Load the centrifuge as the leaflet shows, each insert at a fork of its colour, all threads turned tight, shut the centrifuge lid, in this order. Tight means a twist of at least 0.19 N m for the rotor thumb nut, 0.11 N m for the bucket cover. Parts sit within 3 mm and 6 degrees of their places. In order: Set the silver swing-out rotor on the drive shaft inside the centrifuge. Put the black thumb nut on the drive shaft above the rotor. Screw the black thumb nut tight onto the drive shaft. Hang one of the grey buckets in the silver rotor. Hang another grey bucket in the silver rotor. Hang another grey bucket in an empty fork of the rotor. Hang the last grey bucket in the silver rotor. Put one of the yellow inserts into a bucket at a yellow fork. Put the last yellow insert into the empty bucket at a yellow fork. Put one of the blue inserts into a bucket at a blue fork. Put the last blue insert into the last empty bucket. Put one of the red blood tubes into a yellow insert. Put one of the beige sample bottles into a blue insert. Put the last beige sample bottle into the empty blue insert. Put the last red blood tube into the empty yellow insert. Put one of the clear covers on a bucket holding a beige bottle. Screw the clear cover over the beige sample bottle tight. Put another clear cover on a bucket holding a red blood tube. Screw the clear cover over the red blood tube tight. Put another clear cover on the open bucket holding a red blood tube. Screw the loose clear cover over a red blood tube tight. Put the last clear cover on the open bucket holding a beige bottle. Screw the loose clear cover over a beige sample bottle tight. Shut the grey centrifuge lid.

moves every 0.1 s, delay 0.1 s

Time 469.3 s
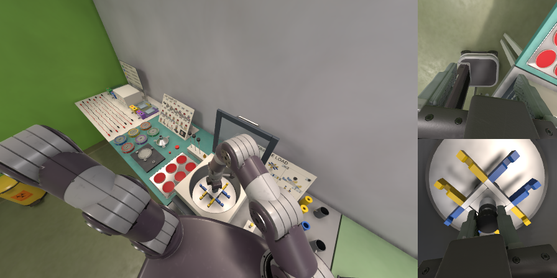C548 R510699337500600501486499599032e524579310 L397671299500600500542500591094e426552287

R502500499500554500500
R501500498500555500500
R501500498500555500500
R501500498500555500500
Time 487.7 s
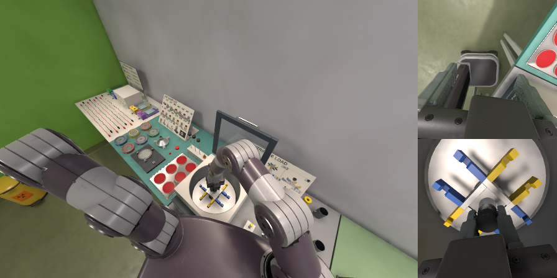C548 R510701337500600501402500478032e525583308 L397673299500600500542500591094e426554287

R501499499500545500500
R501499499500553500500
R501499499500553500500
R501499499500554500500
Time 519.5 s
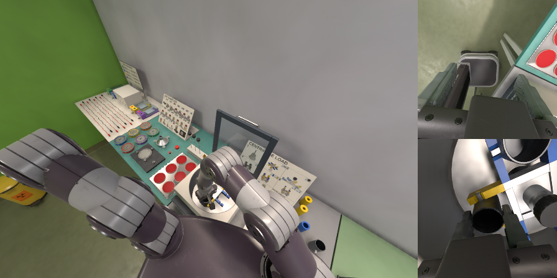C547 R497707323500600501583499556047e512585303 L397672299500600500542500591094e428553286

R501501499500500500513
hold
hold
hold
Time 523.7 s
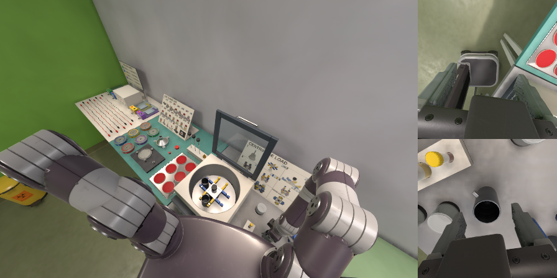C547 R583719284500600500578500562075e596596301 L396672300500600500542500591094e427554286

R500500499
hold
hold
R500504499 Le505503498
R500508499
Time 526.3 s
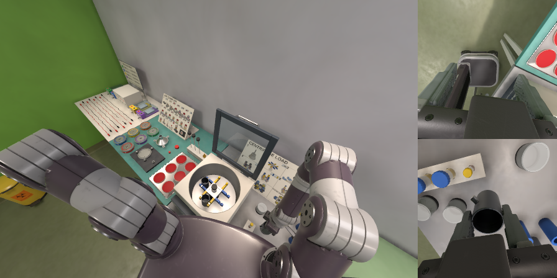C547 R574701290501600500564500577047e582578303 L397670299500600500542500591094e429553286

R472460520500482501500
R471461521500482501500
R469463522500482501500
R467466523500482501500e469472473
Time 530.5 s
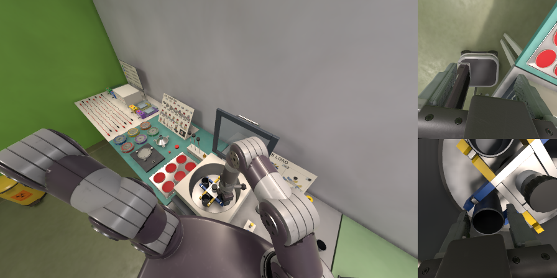C548 R523706325499600500474500597060e530581309 L397670299500600500542500591094e429553285

hold
R500491499
R501482499
R503472500500503499500
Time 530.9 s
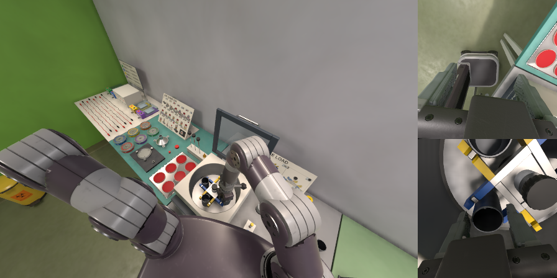C548 R523703325499600500474500597060e530580309 L397670299500600500542500591094e429553285

R507464501500507499500
R516462500499515500500
R527466499499523500515
R538477492500524500500
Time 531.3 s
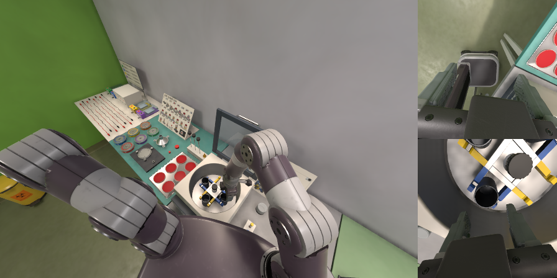C548 R527690325500600500486500599060e535567303 L397670299500600500542500591094e430553286

R545488485500522500500
R548497479499519500500
R548502476499516499500
R548507474500514499500
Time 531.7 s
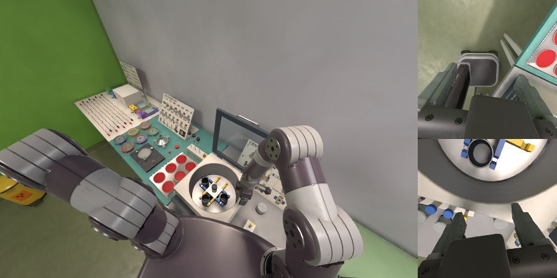C547 R547684319499600500521500598075e548560299 L397670299500600500542500591094e429553286

R548509475500514499500
R548511475499515499500e538508496 Le499500500
R548513475499515500500
R548513477500515500500
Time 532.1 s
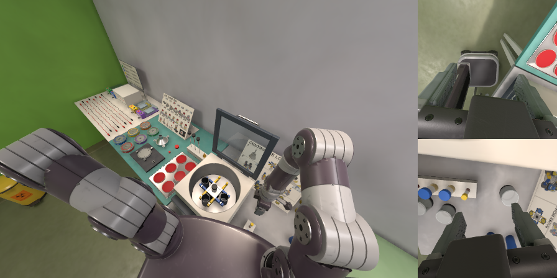C547 R568688308500600500542500591075e564561299 L397670299500600500542500591094e429552286

R547513478500515500500
R548513479500515500500
R548513479500515499500
R547514479500515499500
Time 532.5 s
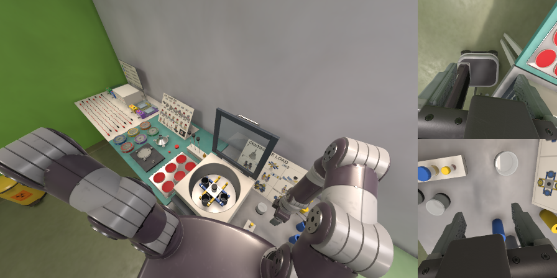C548 R586694300499600500559500581075e584567295 L396669299500600500542500591094e429552286

R547514479500515499500
R548514479500515499500
R549514479500515500500
R549514480500515500500
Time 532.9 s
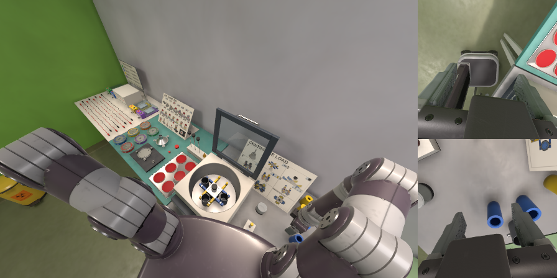C547 R608701289500600500577500564075e601574285 L396669300500600500542500591094e429552286

R549514480500515500500
R548515479500515500500
R547516478500515499500
R543518479500514499500
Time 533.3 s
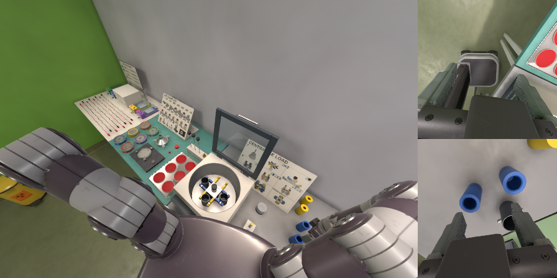C547 R629708280499600500589501545075e615582275 L396669300500600500542500591094e428552286

R538518481500513499500
R527517487500509499500
R515514493500505499500
R506508497
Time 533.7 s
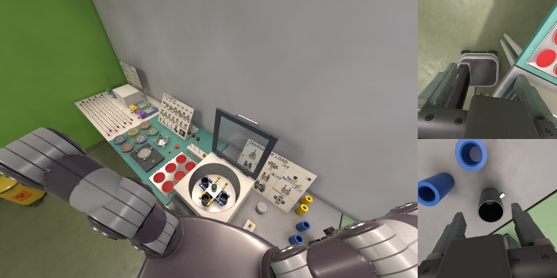C547 R643715273499600500595501530075e623591267 L396669300500600500542500591094e428552286

hold
hold
hold
hold
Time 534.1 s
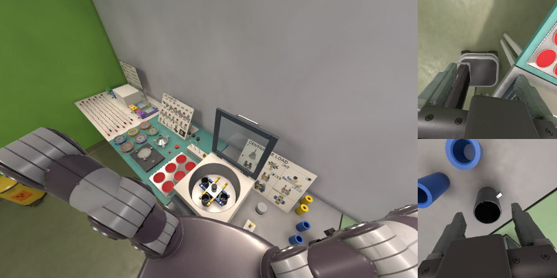C547 R644717273500600500596500529075e624593267 L396669300500600500542500591094e428552286

R500500499
R500504499
R500510499499500499500
R499513499
R500513499
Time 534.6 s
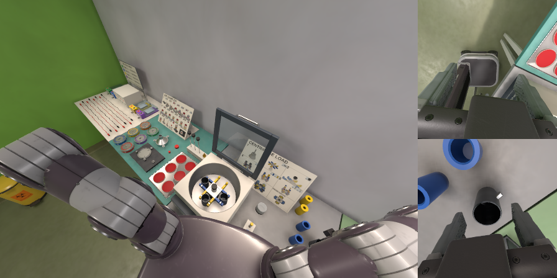C547 R644719273500600500596500529075e625596267 L396669300500600500542500591094e428552286

R499510499
R500504500
hold
hold
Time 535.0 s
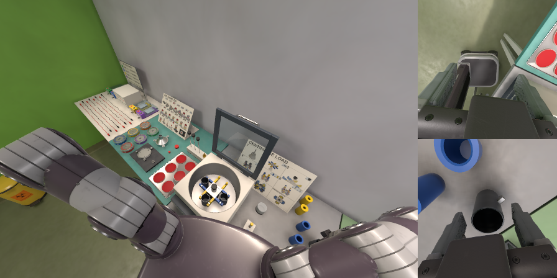C547 R644723272500600499596500529075e625599267 L396669300500600500542500591094e428552286

R499499499500500500468
hold
hold
R500500500
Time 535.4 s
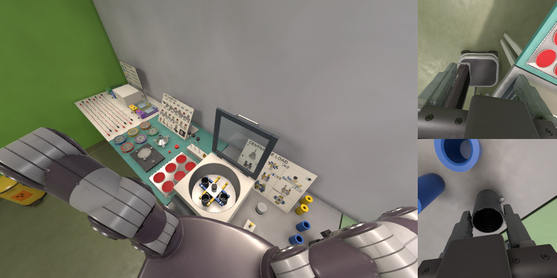C547 R644723272500600499596500529046e625599267 L396669300500600500542500591094e428552286

hold
hold
R500492500
R499482501501501500500
R493469504501504500500
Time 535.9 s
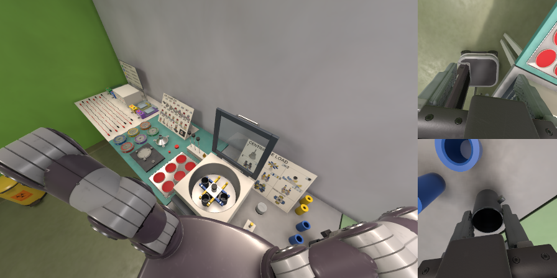C547 R644722272500600499596500529047e625598267 L396669300500600500542500591094e428552286

R486459508500507500500
R478457513499511501500
R470459518500514501500
R465464522500516501500
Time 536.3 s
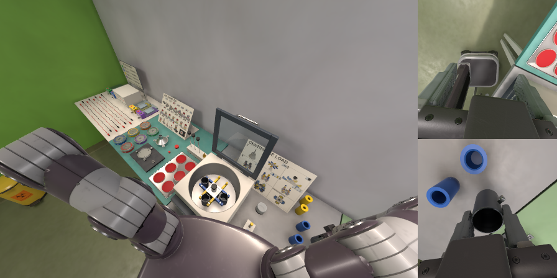C547 R638707276501600500598499519047e619583269 L396669300500600500542500591094e428552286

R461470524500516501500
R458475525500516501500
R456479526500516501500
R456481527500516500500
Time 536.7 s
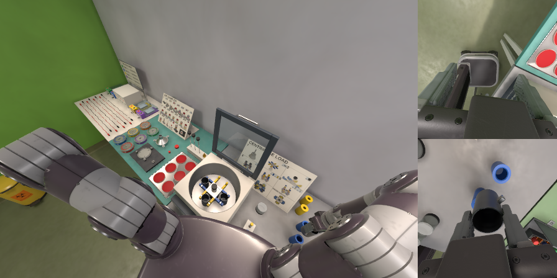C547 R622693286501600500600499495047e606569276 L396669300500600500542500591094e429552286

R456483527500515500500
R455483527500515501500
R455483527500516501500
R455483527501516501500
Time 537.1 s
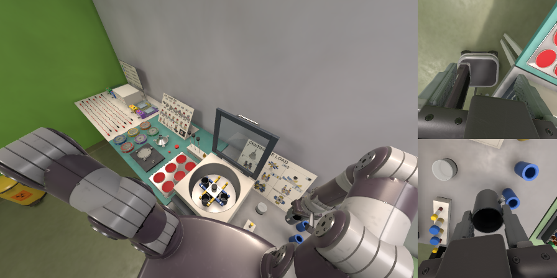C547 R603685298501600499596499472047e590561284 L396669299500600500542500591094e429552286

R455483527501516501500
R456483528500516501500
R456483528500516501500
R455484528501516501500
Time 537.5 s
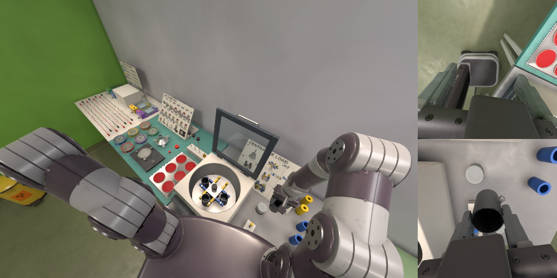C547 R583678310501600499586499450047e574556289 L397669300500600500542500591094e429552286

R455485528501516501500
R455486528500516501500
R454488528500516501500
R454492529501515501500
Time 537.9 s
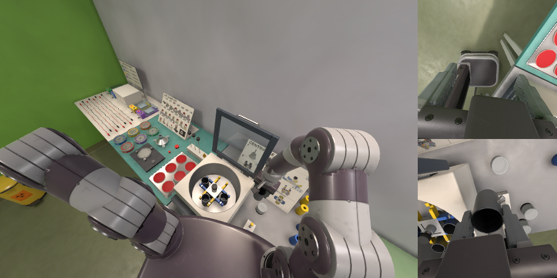C547 R566672320501600500574499433047e560553290 L397669299500600500542500591094e429552286

R454496529501516501500
R454502530501516501500
R456509530501516501500
R458516530501516501500
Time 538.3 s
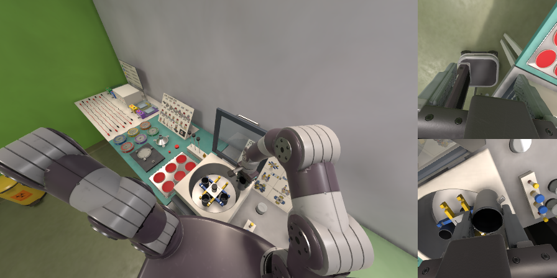C547 R543670335501600499553499415047e549556296 L397669299500600500542500591094e429552286

R461522530501516500500
R467527527501514500500
R473529522501512501500
R483526514501508501500
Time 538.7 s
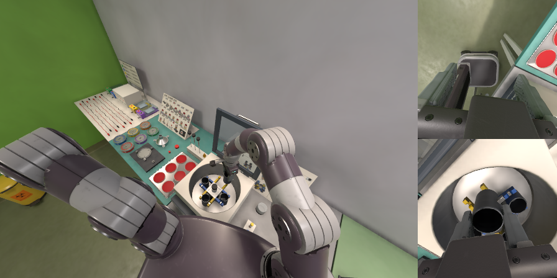C548 R527679347501600499533499406047e539568305 L397669299500600500542500591094e429552285

R492519506501504501500
R498510502
hold
hold
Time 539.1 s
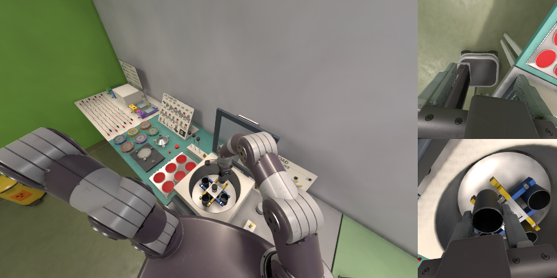C548 R522688351500600500525500403047e535577310 L397669299500600500542500591094e429552285

hold
R500499499
hold
R500499498
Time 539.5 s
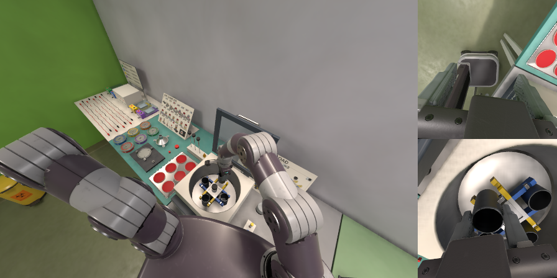C548 R521688351500600500525500403047e535577310 L397669299500600500542500591094e429552285

hold
hold
R501498499
hold
R501500499
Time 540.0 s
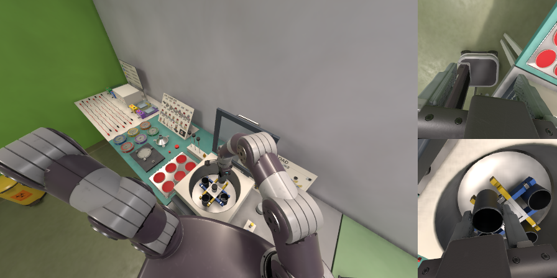C548 R521688351500600500525500403047e535577310 L397669299500600500542500591094e429552285

R503504499
R504508499501500501500
R503513499
R502517499
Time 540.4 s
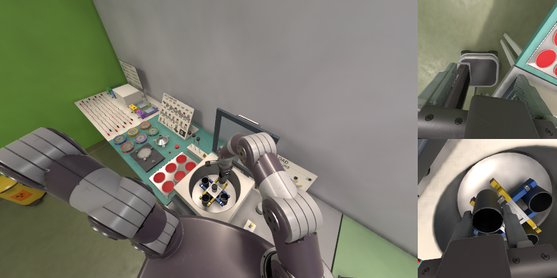C548 R522690351499600500525500403047e536578311 L397669299500600500542500591094e429552285

R501519499501500500500
R500519499
R500517498
R501513499
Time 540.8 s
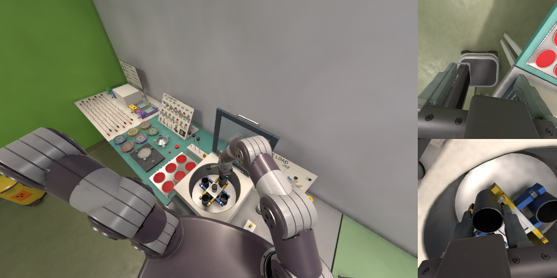C548 R522699351499600501525501403047e535584313 L397669299500600500542500591094e429552285

R501510499
R501508499
R500504499
hold
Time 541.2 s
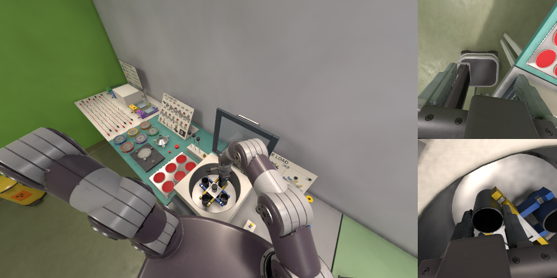C548 R522704351499600501525501403047e534589315 L397669299500600500542500591094e429552285

R501500499
hold
R501500499500500500513
hold
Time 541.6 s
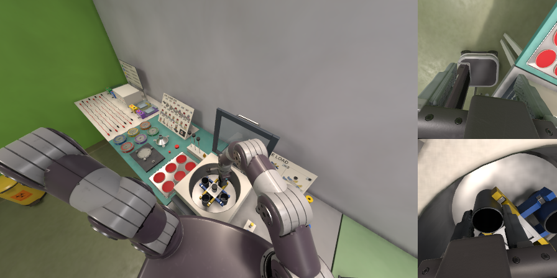C548 R522704351499600501525501403047e534589315 L397670299500600500542500591094e429552285

hold
hold
hold
hold
R501492499
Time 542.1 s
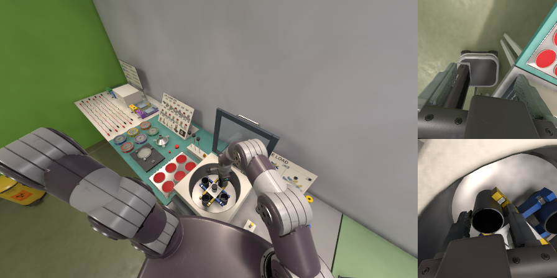C548 R522705351499600501525501403060e534589315 L397669299500600500542500591094e429552285

R501483498499500500500
R504476496499501499500
R509472493499502499500
R519470484500504500500
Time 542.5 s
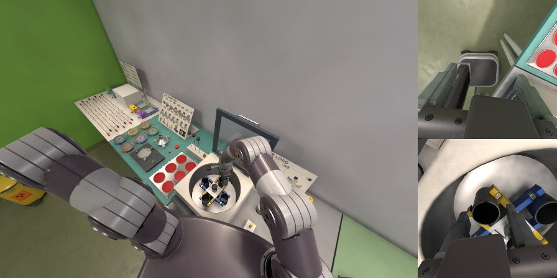C548 R523697350500600500524500403060e535584313 L397670299500600500542500591094e429552285

R529472476500505500508
R536476471499506500500
R539481469499506500500
R541487468499506500500
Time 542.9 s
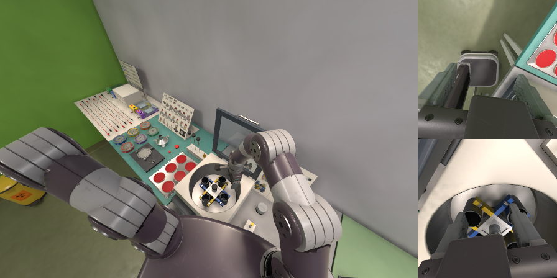C548 R536686340499600500517500401068e542570307 L397669299500600500542500591094e429552286

R543492468499505499500
R545497469500505499500
R546501471500505499500
R548505474499505500500
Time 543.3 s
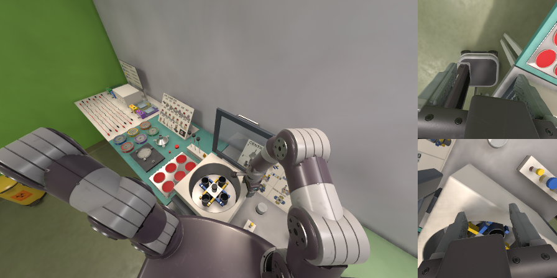C548 R555683327500600501509501400068e554562300 L397669299500600500542500591094e429552286

R549508478499505500500
R550511480499505499500
R550512483500505499500
R550514485500505499500
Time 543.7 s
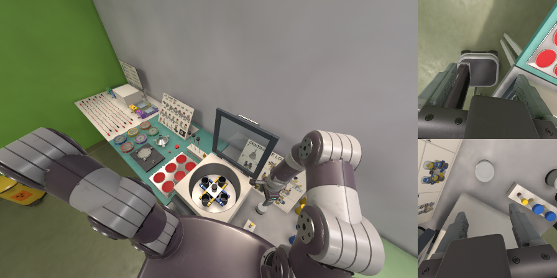C548 R576687318499600500501500400068e569563298 L397669299500600500542500591094e429552286

R551515487500505499500
R551516488500505499500
R551517489500505499500
R550517489500505499500
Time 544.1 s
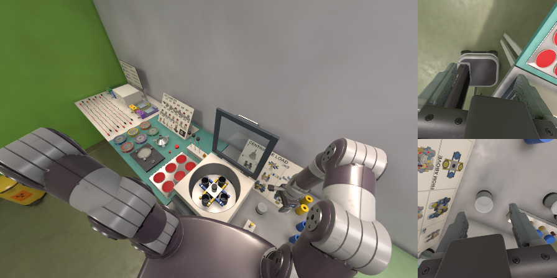C547 R597693313499600500494500400068e585569296 L396669299500600500542500591094e429552286

R550517488500505499500
R550517487500506499500
R550517489500506499500
R550518495500505499500
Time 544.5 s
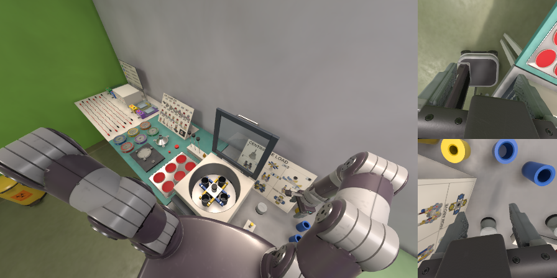C547 R619701309499600500486500401068e600577292 L396669299500600500542500591094e429552286

R548520501500504499500
R542521511
R534521519500502499500
R522518517
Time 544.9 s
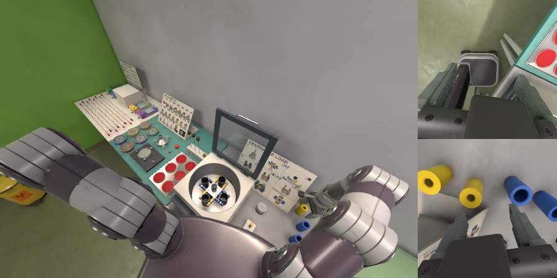C547 R638709311499600500481500402068e611590290 L396669300500600500542500591094e428552286

R512515510
R505508504
R501502501
R499500500500500499500
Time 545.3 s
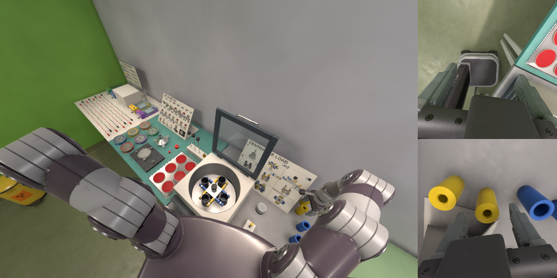C548 R643715315499600500480500402068e614599292 L396669299500600500542500591094e428552285

R499500499
hold
R500500500
R500504500
R499508500
